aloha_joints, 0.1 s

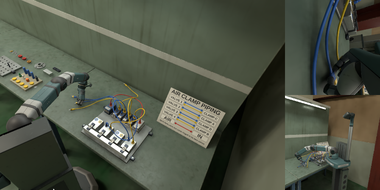R joints 50 84 41 102 134, 395 -377 0, 14 51 -85, -97 26 0, 2, tips 18 33 106, 19 57 107, 7 43 71. Torso joints 700. Base. Camera -699 -116 1156, 54 -48 -70, -60 -80 9
[0.871, 1.470, 0.718, 1.776, 2.340, 0.02, 0.018, 0.033, 0.106, 0.019, 0.057, 0.107, 0.007, 0.043, 0.071, 0.700, 0.000, 0.000, 0.000]

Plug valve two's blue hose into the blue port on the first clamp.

[0.871, 1.470, 0.718, 1.776, 2.340, 0.00, 0.018, 0.036, 0.105, 0.019, 0.055, 0.106, 0.007, 0.043, 0.068, 0.700, 0.000, 0.000, 0.000]
